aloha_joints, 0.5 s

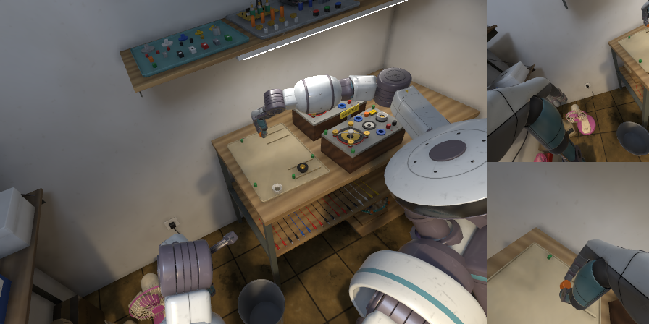R joints 136 41 -97 90 62 -75 71, 919 -199 110, 0 0 -100, 96 -29 0, 7, tips 22 39 153, 24 76 155, 9 56 79. L joints 38 82 41 129 88 -99 33, 513 457 292, 0 0 -100, -100 0 0, 119, tips 21 14 152, 30 -130 154, 6 -130 154. Torso joints 270. Base. Camera 130 503 944, 59 -42 -69, -69 -71 -16
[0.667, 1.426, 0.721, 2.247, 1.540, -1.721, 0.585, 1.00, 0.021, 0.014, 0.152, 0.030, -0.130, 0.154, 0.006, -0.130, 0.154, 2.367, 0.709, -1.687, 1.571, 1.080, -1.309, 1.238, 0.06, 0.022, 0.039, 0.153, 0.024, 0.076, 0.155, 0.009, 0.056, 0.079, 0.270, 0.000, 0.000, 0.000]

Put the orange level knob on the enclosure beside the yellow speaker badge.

[0.667, 1.426, 0.722, 2.248, 1.540, -1.721, 0.585, 1.00, 0.021, 0.014, 0.152, 0.030, -0.130, 0.154, 0.006, -0.130, 0.154, 2.432, 0.886, -1.661, 1.601, 1.163, -1.314, 1.071, 0.00, 0.023, 0.046, 0.151, 0.025, 0.070, 0.153, 0.009, 0.056, 0.079, 0.270, 0.000, 0.000, 0.000]
